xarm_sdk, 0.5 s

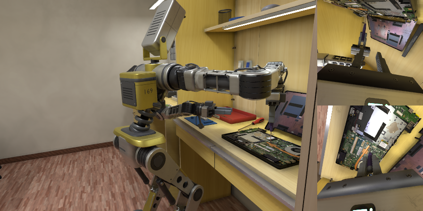R 305 -449 126, 0 -1 -100, 92 39 0, 13. L 260 -274 140, 46 -89 0, 89 46 0, 36. Base. Camera -572 -837 399, 58 78 -22, 80 -60 -5
right.set_servo_cartesian([305.5, -449.5, 126.0, 179.9, 0.4, 112.8])
right.set_gripper_position(104)
left.set_servo_cartesian([260.3, -273.5, 139.9, 42.2, 89.9, -20.6])
left.set_gripper_position(278)
base.move(0.0, 0.0, 0.0)

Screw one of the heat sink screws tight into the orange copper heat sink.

right.set_servo_cartesian([307.1, -450.5, 123.0, 180.1, 0.1, 43.9])
right.set_gripper_position(3)
left.set_servo_cartesian([260.5, -273.8, 139.7, 49.7, 90.0, -13.1])
